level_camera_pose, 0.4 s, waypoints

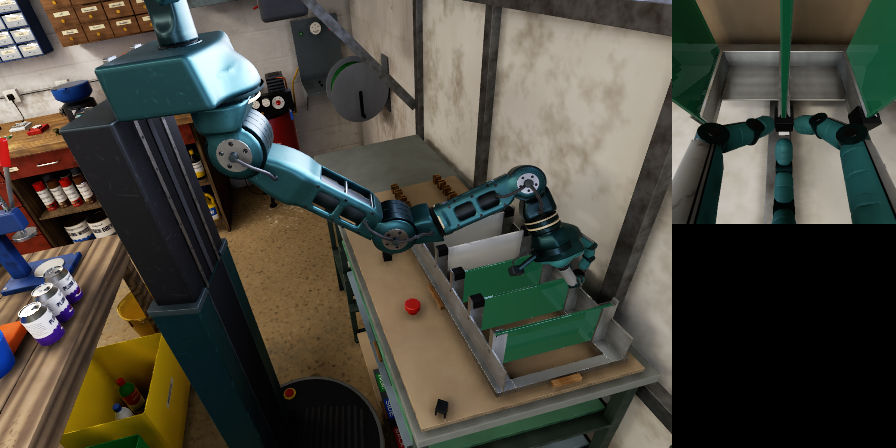R 426 621 630, 59 80 13, 22 -31 93, 20, tips 0 -20 152, 18 10 152, -12 7 149. Base. Camera 766, -8 57 82, 99 14 0
R607655408559580513522469593020t500500500i500500500m500500500 B500500500

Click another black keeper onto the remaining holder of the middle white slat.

R603647410559580513516473595031t500496501i503502501m492505502
